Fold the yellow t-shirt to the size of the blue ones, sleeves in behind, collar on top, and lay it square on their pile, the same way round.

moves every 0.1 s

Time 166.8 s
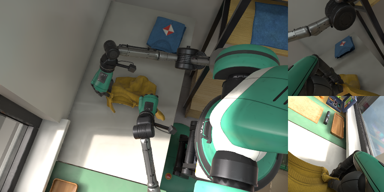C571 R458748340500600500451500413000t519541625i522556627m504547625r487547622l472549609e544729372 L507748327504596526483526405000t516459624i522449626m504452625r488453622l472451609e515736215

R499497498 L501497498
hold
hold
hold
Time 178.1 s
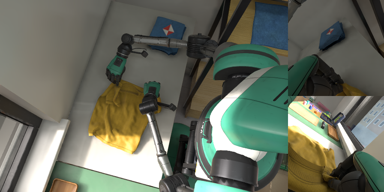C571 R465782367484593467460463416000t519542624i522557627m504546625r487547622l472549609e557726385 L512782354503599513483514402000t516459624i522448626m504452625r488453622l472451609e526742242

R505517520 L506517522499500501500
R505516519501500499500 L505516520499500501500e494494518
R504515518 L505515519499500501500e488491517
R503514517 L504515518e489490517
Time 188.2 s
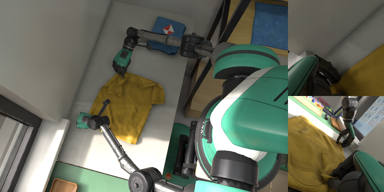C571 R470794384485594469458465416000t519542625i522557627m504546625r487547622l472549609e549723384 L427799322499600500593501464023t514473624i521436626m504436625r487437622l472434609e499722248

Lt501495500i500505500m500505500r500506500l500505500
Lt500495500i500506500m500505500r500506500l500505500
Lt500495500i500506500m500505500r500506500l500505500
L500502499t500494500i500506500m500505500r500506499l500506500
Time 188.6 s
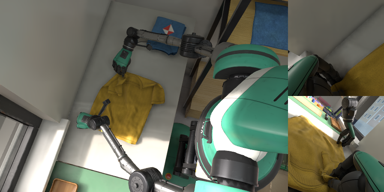C571 R470794384485594469458465416000t519542625i522557627m504546625r487547622l472549609e549723384 L427799322499600500593501464012t514469625i521443626m504442625r487445622l472441609e499722248

Lt501494500i500506500m500505500r500506499l500506500
L500503499t501493500i500506500m500505500r500506500l500506500
Lt501492500i500507499m500506500l500506500
Lt501497499i500506498m500506499
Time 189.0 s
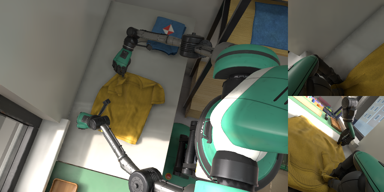C571 R470794384485594469458465416000t519542625i522557627m504546625r487547622l472549609e549723384 L427799322499600500593501464003t514466626i521448626m504448626r487452622l472448610e499722248

Lt501493498m500502499l501503500
Lt503476492i499513495m500506497
Lt505460481i497522490m501510494
Lt507451470i496528485m501514492
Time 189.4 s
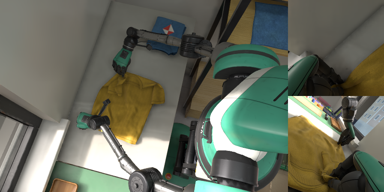C571 R470794384485594469458465416000t519542625i522557627m504546625r487547622l472549609e549723384 L427799322499600500593501464000t515464625i523449626m504449626r487453622l473451610e499722248

hold
L500502499t507452470
Li496529484
L500503499
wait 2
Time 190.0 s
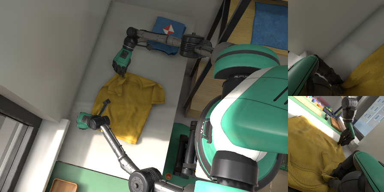C571 R470794384485594469458465416000t519542625i522557627m504546625r487547622l472549609e549723384 L427799322498600500593502464000t515463625i522449626m506450626r487453622l473451610e499722248

hold
hold
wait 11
R500499500500501500500 L500501497
R500497500 L500499495
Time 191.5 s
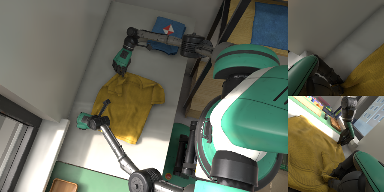C571 R470794385484594469457466417000t519542625i522557627m504546625r487547622l472549609e550723384 L427799321499600500593501464000t515463625i522449626m506450626r487453622l473451610e499722248

R500496499501502500500 L499497493
R501496498 L499495492
R501495498500502500500 L499494492
R501495498 L499496491
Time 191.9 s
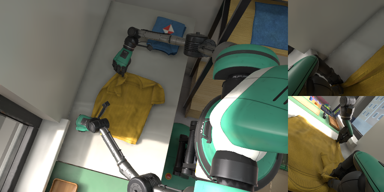C571 R470792384484594470455466418000t519542625i522557627m504546625r487547622l472549609e554724386 L427797318498600500593502464000t515463625i522449626m506450626r487453622l473451610e498722243

R500495497500501501500 L499497489
R499495496 L498498488
R499494496499500500500 L498498487
R500494495499500500500 L498499487
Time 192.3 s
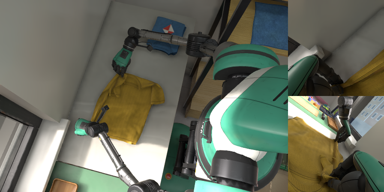C571 R470790382483594470454465418000t519542624i522557627m504546625r487547622l472549609e556725386 L426796313498600500593502464000t515463625i522449626m506450626r487453622l473451610e497723238

R500494494 L497499485
R500495493499500501500e505499504 L497499485
R499495493e504499503 L497499484
R498494492 L497499483
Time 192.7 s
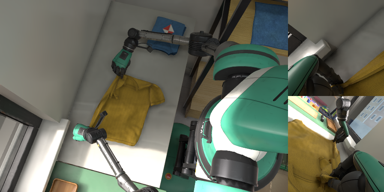C571 R469788379482593469455464418000t519542624i522557627m504546625r487547622l472549609e559725388 L425796306499600500593501464000t515463625i522449626m506450626r487453622l473451610e497723232

R498495492 L496499483
R499495492499500500500 L496500483
R499495492 L496500484
R498495493 L496500484
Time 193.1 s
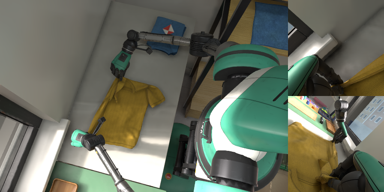C571 R468786375482593468455463419000t519542624i522557627m504546625r487547622l472549609e560725387 L423796300499600500593502464000t515463625i522449626m506449626r487453622l473451610e497723227

R498496494 L497500485
R499497495 L497500487
R500498498 L498500491
hold
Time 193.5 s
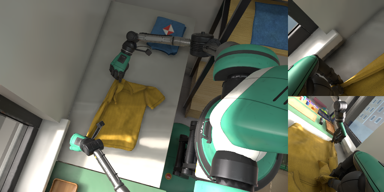C571 R468784372482593468455463419000t519542624i522557627m504547625r487547622l472549609e561726387 L422796296499600501593502464000t515463625i522449626m506449626r487453622l473451610e497723223

hold
hold
hold
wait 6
Re501507493
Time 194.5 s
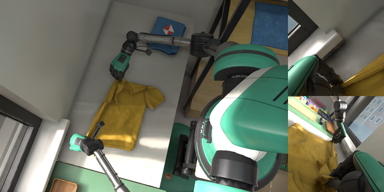C571 R468784373482593468455463419000t519542624i522557627m504547626r487547622l472549609e561726387 L423796296499600501593501464000t515463625i522449626m506449626r487453622l473451610e497723223

R501500501e500514485
R501500501500500500500e499514482
R501500501e497513482
Re496512482
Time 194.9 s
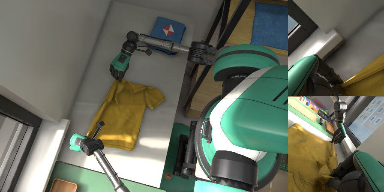C571 R468784373481593467455462419000t519542624i522557627m504547626r487547622l472549609e560732380 L423796296499600501593501464000t515463625i522449626m506449626r487453622l473451610e497723223

R502501501e495511481
Re494509481
hold
hold
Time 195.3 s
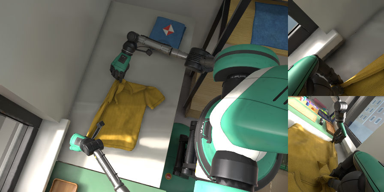C571 R468784373482593467455463419000t519542624i522557627m504547626r487547622l472549609e557735373 L422796296499600501593501464000t515463625i522449626m506449626r487453622l473451610e497723223

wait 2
R501502498 L499501496
R502504495501500499500 L498501494
R503506492502500499500 L498501492
R503506490503501499500 L498500492
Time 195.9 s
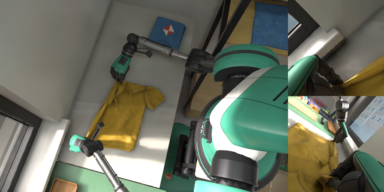C571 R468786370482593469455464418000t519542624i522557627m504547626r487547622l472549609e558736372 L422796294499600501593501464000t515463625i522449626m506449626r487453622l473451610e498723222

R504507489503501499500 L498500492
R504508489502500499500 L497500492e498497495
R505509488502500498500 L497500491e498497494
R504509487503500498500 L497500491e499498494
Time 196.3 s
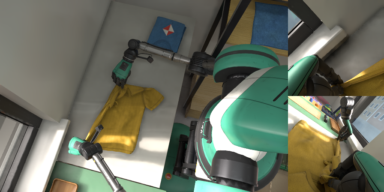C571 R470790365484595472454468417000t519542624i522557627m504547625r487547622l472549609e561739370 L421796291499600500593501464000t515463625i522449626m506449626r487453622l473451610e497722220

R504508487503500499500 L498501491e500499495
R504509488502500499500 L498501492
R504508489502500498500 L498500492
R504508489502500498500 L498500492
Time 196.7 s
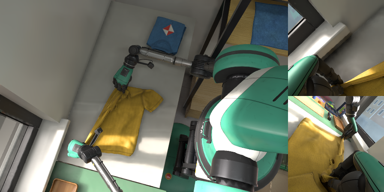C571 R472793360486596475454472416000t519542624i522557627m504547625r487547622l472549609e564740368 L420796288499600500593501464000t515463625i522449626m506449626r487453622l473451610e497722218

R503506490502500499500 L498501493
R503505492502500499500 L498501495
R502504495 L499500497
hold
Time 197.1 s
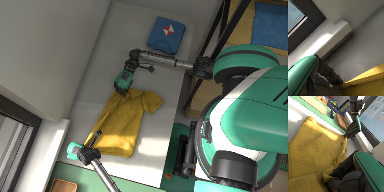C571 R473795357487597478453474415000t519542624i522557627m504547625r487547622l472549609e565741366 L420796286499600500593501464000t515463625i522449626m506449626r487453622l473451610e497722217

hold
L499500499
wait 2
L500494499501499501500
L500489499501498502500
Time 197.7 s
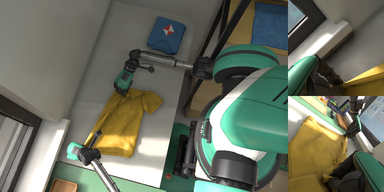C571 R472796357487597478453474415000t519542624i522557627m504547625r487547622l472549609e565741366 L420796286498600501593502464000t515463625i522449626m506449626r487453622l473451610e498722216

L501487499501498503500
L503486498500498503500
L504486498501498503500
L505487498501497504500
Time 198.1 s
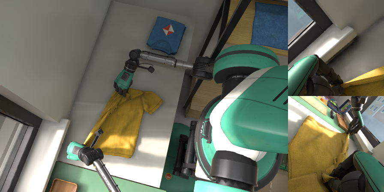C571 R473796357487597478453474415000t519542624i522557627m504547625r487547622l472549609e565741366 L421790286494600502594507467000t515463625i522449626m506449626r487453622l473451610e499722212

L509487497501497505500
L513487496501496505500
L515490496502496505500
L516493495502496505500
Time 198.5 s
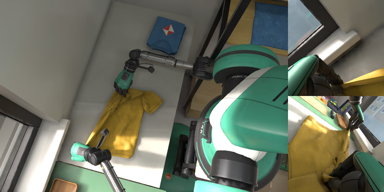C571 R473796357487597478453474415000t519542624i522557627m504547625r487547622l472549609e565741366 L426785285486599504595515473000t515463625i522448626m506449626r487453622l473451610e503723206

L517498496501496506500e510503488
L517502497501497506500
L517506497501497506500
L517508497501497506500
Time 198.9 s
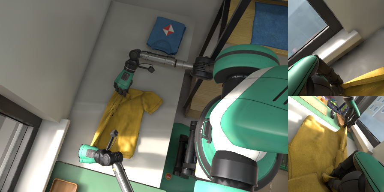C571 R473796357487597478453474415000t519542624i522557627m504547625r487547621l472549609e565741366 L433785283477597505595524478000t515463625i522448626m506449626r487453622l473451610e508725201

L516509498501497506500
L514509498501497505500
L513510498501498505500
L511512499501499504500
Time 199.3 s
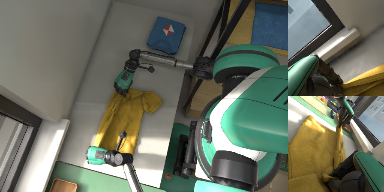C571 R473796357487597478453474415000t519542624i522557627m504546625r487547621l472549609e565741366 L439789282469595506593532482000t515462625i522448626m506449626r487453622l473451610e513729199

L509513499500499503500
L508513499500499503500
L507512499500500503500
L506510499501500503500
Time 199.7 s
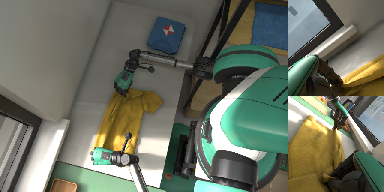C571 R473796357487597478453474415000t519542624i522557627m504546625r487547621l472549609e565741366 L442795281464593506592536483000t515462625i522448626m506449626r487453622l473451610e517732200

L503506500
L501502500
hold
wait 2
R499495501501500500500
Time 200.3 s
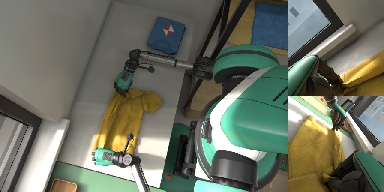C571 R473796357487597478453474415000t519542624i522557627m504546625r487547621l472549609e565741366 L443796281463593507591538484000t515462625i522448626m506449626r487453622l473451610e518732200

R498490501502500499500
R497487502 L500500500
R496486503502500499500
R494487503502500499500
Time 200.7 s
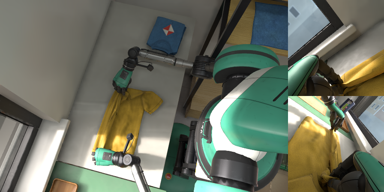C571 R471791358489597480453477415000t519542624i522557627m504546625r487547621l472549609e565741368 L443796281463593507591538484000t515462625i522448626m506449626r487453622l473451610e518732200

R493488503502500499500
R490488504502500498500
R488489506503500498500
R485491507503500499500
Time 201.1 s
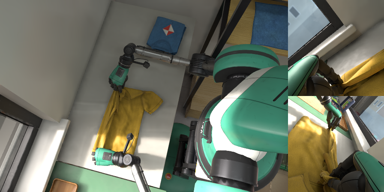C571 R467786360491598484452482414000t519542624i522557627m504546625r487547621l472549609e560739370 L443796281463593507591538484000t515462625i522448626m506449626r487453622l473451610e518732200

R483493507503500499500
R482494507502500499500
R482496507502501499500
R483499507502501499500
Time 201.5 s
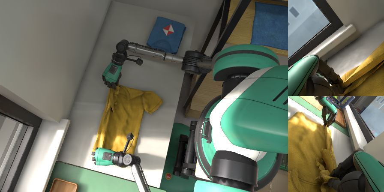C571 R460784363493599487452485414000t519542624i522557627m504546625r487547621l472549609e552735371 L443796281463593507591538484000t515462625i522448626m506449626r487453622l473451610e518732200

R484503507501501500500
R484507507500502500500
R485510507
R488512506501502501500
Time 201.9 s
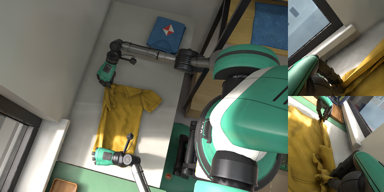C571 R453787366493599487450486414000t519542624i522557627m504547625r487547621l472549609e543730370 L443796282463593507591538484000t515462625i522448626m506449626r487453622l473451610e518733200

R491512505501502501500
R494512505500502501500
R496512504499501501500
R497512503499500501500
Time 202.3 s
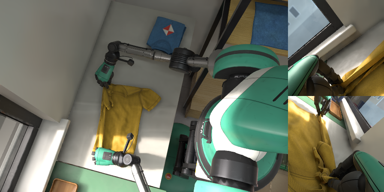C571 R450792368492599487449485415000t519542624i522557627m504547625r487547621l472549609e538727369 L443796282463593507591538484000t515462625i522448626m506449626r487453622l473451610e518733200

R498510502499500502500
R499506502
R500503502500501500500
hold
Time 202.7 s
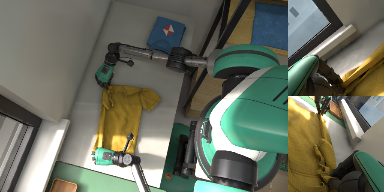C571 R449795368491598485449483416000t519542624i522557627m504547625r487547621l472549609e535724368 L443796282463593507591538484000t515462625i522448626m506449626r487453622l473451610e518733200

hold
hold
R500500500500500500500
hold
hold
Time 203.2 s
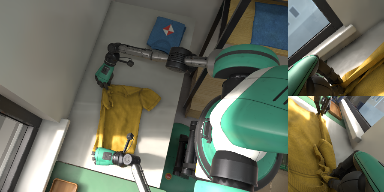C571 R449795367491598485449483416000t519542624i522557627m504547625r487547621l472549609e535724368 L443796282463593507591538484000t515462625i522448626m506449626r487453622l473451610e518733200

hold
Rt503545471
Rt501536479i497474488m501493495r500504501l499503501
R501499502t498510494i499493496m500509500r500512501l499509501
Rt496486500i499512499m500523502r499524502l500520501
R500500502t496480500i499513498m500518500r500516500
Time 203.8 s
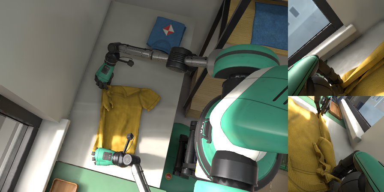C571 R449795368491599485449483416011t517537624i521562626m504563627r487565623l471564610e535724368 L443796281463593507591538484000t515462625i522448626m506449626r487453622l473451610e518733200

R500500501t497478501i499514498m500515498r501508498
Rt499489500i500506499m500506498r501504498l501506499
Rt500498500i500501500m500502500
Rr500502500
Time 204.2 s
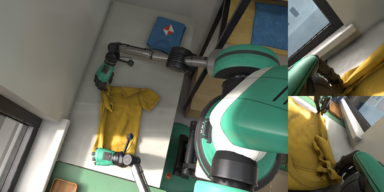C571 R449795368491599485449483416034t515522624i521571625m504571625r488571621l472573609e535724368 L443796281463593507591538484000t515462625i522448626m506449626r487453622l473451610e518732200

hold
Rm500499500
R500499500
hold
R500499500
hold
R500499500
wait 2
R500492500504502498500
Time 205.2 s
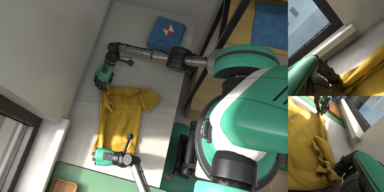C571 R449794368491599485449483416033t515523624i521571625m504570625r488571621l472573609e535724369 L443796281463593507591538484000t515462625i522448626m506449626r487453622l473451610e518732200

R500485499507503496500
R501482498507503495500
R500482498508504495500
R500483499509504494500
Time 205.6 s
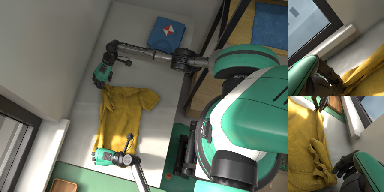C571 R449787368497600497444496417033t515523624i521571625m504570625r488571621l472573609e540728370 L443796281463593507591538484000t515462625i522448626m506449626r487453622l473451610e518732200

R500486498508505493500
R500490499506507495500
R501495499505509496500
R503498499503512497500
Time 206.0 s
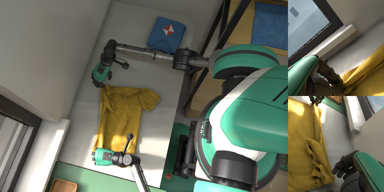C571 R450783368506600507436509424033t515523624i521571625m504570625r488571621l472573609e542729370 L443796281463593507591538484000t515462625i522448626m506449626r487453622l473451610e518732200

R504499499501514498500
R505499499500515498500
R506499498500516498500
R507499498501516498500
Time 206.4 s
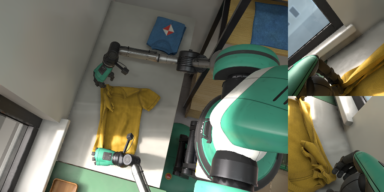C571 R452783367510599506420512441033t515523624i521571625m504570625r488571621l472573609e547733369 L443796281463593507591538484000t515462625i522448626m506449626r487453622l473451610e518732200

R508499497501516498500
R509499496501516498500
R510499496501517498500
R511499496501517498500
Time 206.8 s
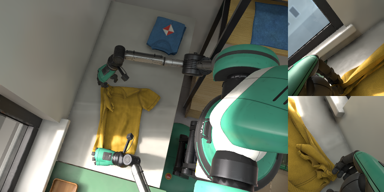C571 R456782366514599504408514463033t515523624i521571625m504570625r488571621l472573609e554737368 L443796281463593507591538484000t515462625i522448626m506449626r487453622l473451610e518732200

R511500495500517498500
R512500495501518498500
R512500495501518498500
R512500496501518498500
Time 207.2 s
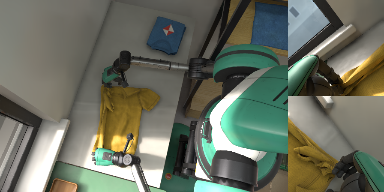C571 R461782363517599501402517490033t515523624i521571625m504570625r488571621l472573609e560741365 L443796281463593507591538484000t515462625i522448626m506449626r487453622l473451610e518732200

R512500496501518497500
R511500496501518497500
R510501496501518498500
R510501497501517499500
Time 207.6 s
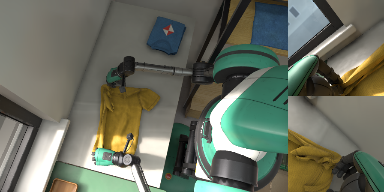C571 R466782362519598496403519517033t515523624i521571625m504570625r488571621l472573609e564743360 L443796281463593507591538484000t515462625i522448626m506449626r487453622l473451610e518732200

R510500498502517501500
R510500498503517502500
R510501497503517503500e512504492
R510502497504517503500e513503498
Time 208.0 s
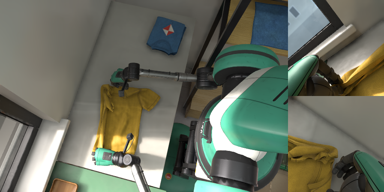C571 R470782361514599495411515543033t515523624i521571625m504570625r488571621l472573609e569746356 L443796281463593507591538484000t515462625i522448626m506449626r487453622l473451610e518732200

R511503498504516503500e513503496
R511504498504516504500e512504492
R509504498503516504500e510502495
R509505497503515503500e507500500
